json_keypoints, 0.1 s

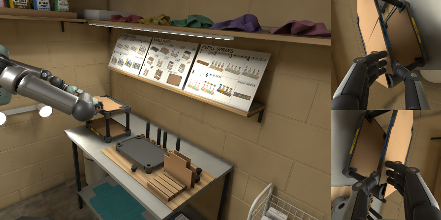R 620 -3 1034, 68 46 -56, 48 30 83, 2, tips 0 -13 146, 23 7 145, 0 7 145, -23 7 146. L 628 212 1035, 64 -50 -58, -46 35 -81, 2, tips 0 15 146, 23 -6 145, 0 -5 145, -23 -5 146. Base. Camera -93 -1310 1619, 68 64 -37, 70 -71 6
{"right": {"points": [538.3, -58.4, 1101.9, 614.8, -6.0, 1025.0, 625.4, 0.7, 1043.2], "thumb": [0.0, -12.7, 146.5], "index": [23.0, 7.2, 145.3], "middle": [0.0, 7.1, 145.1], "ring": [-23.0, 7.2, 145.5]}, "left": {"points": [550.8, 271.7, 1104.5, 622.9, 215.8, 1025.8, 633.2, 208.0, 1043.9], "thumb": [0.0, 14.7, 146.5], "index": [23.0, -5.7, 145.3], "middle": [0.0, -5.2, 145.4], "ring": [-23.0, -5.2, 145.8]}, "base": [0.0, 0.0, 0.000]}

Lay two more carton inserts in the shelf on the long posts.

{"right": {"points": [539.4, -57.9, 1101.6, 615.0, -5.7, 1023.7, 624.8, 0.5, 1039.9], "thumb": [0.0, -13.7, 146.5], "index": [23.0, 8.2, 145.3], "middle": [0.0, 8.1, 145.2], "ring": [-23.0, 8.2, 145.5]}, "left": {"points": [551.9, 271.5, 1104.8, 623.1, 215.5, 1025.5, 632.6, 208.3, 1041.6], "thumb": [0.0, 15.7, 146.5], "index": [23.0, -4.6, 145.4], "middle": [0.0, -6.2, 145.4], "ring": [-23.0, -5.2, 144.8]}, "base": [0.0, -0.1, 0.000]}
